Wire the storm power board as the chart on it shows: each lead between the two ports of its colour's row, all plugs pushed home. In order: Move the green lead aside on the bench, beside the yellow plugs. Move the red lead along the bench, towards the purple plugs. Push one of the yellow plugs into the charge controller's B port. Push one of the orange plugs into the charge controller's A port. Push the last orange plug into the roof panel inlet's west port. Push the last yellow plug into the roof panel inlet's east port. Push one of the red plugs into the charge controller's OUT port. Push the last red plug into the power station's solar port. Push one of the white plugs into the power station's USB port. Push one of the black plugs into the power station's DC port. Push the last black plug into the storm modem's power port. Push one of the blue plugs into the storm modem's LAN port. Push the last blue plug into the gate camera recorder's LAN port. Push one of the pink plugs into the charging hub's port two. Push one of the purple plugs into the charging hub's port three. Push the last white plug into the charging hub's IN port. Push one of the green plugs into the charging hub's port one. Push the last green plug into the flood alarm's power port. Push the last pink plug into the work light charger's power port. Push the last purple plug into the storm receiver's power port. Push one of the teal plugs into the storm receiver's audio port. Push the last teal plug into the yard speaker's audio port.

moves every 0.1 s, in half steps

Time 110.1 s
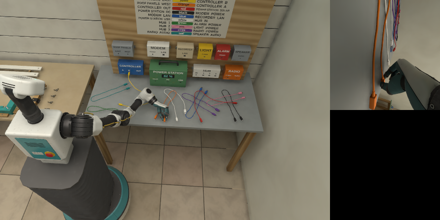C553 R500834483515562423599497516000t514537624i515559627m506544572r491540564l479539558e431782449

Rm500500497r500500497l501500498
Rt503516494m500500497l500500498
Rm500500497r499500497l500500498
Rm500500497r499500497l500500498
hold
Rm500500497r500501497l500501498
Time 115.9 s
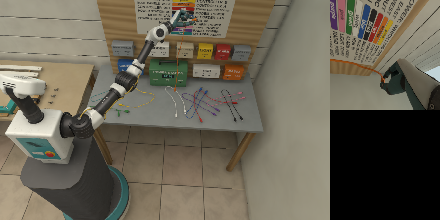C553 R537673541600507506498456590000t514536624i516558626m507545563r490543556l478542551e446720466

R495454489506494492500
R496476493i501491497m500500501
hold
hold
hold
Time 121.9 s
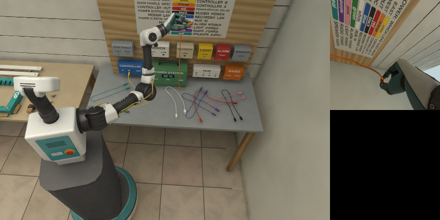C553 R528670521600507496506463593000t515537624i516558627m507545564r490542557l478542552e472742466

R433532406480520507500t503517494i503483494r500501499
R429538412480516509500t503518493i503482493
R424552429482512509500t503519493i503481493
R420564447482508507500
R417578475480500505500
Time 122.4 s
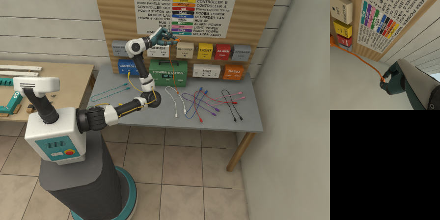C553 R513680502598510484518478596000t515537624i516558626m507545563r490543556l478542551e479748457

R420584499480492505500
R423590519482484505500
R425590527484480505500
R425588529484476505500
R427586526484472507500
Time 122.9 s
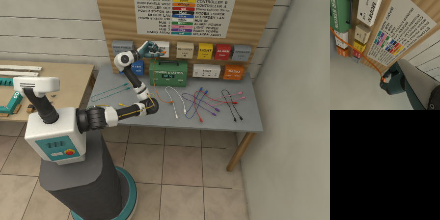C553 R492705505599510496505494600000t515537624i516558626m507545563r490543556l478542551e474762454

R427586526484470509500t502516494i503484494
R427586527484468511500t502518493i503482493
R427586530482466513500t502519493i503481493
R427584532482464513500
R429584536482464513500t503518493
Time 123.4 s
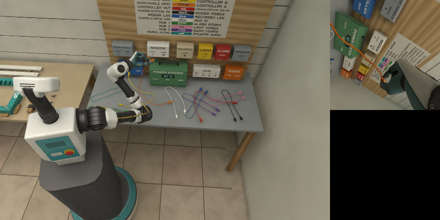C553 R477725512596518519480507598000t515537624i516558626m507545563r490543556l478542551e464777450

R431584536482464513500
R431584538480464511500
R429584538480462511500
R429582538482462511500
R431584536482462511500
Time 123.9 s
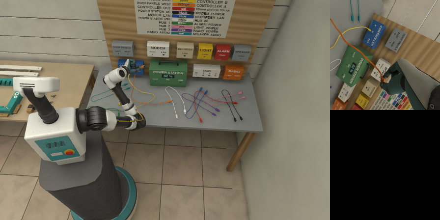C553 R458750524582534546447519582000t515537624i516558626m507545563r490543556l478542551e455789444

R433582536482462511500
R435584540482460511500
R437584542484460511500
R439584544484458513500
R440584546484458513500
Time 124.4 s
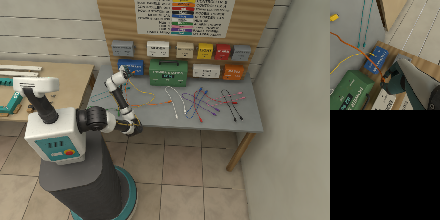C553 R443770533563547562423523560000t515537624i516558626m507545563r490543556l478542551e451794438

R442584548486458512500
R442584548488460514500
R444584550491460516500
R444584554493460518500
R448582556495462520500
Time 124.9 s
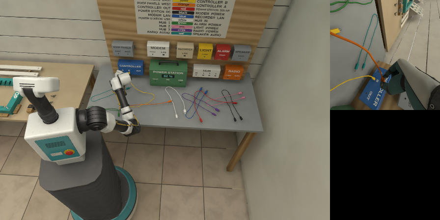C553 R428793546533560573406518527000t515537624i516558626m507545563r490543556l478542551e447795439

R452582562497466522500
R458576567499472522500
R468560573501480518500
R481542575502488512500
R492524564502494506500
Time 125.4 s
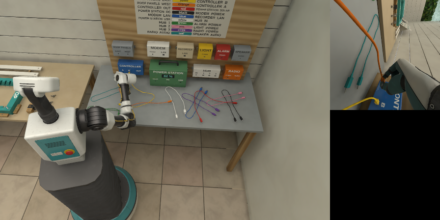C553 R416813565503564576400501503000t515537624i516558626m507545563r490543556l478542551e439792451

R498514552
R501502530t502518493
hold
Rt501513496i503485495
Rt501508498i502490497
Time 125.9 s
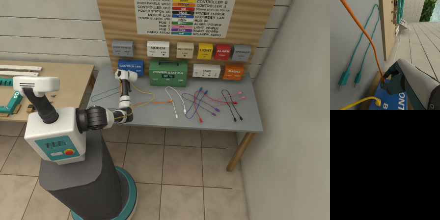C553 R416815572501564577400500502000t514537624i516558626m507545563r490543556l478542551e435789458

hold
Rt501510497
R498496498m500500501r500500501
hold
hold
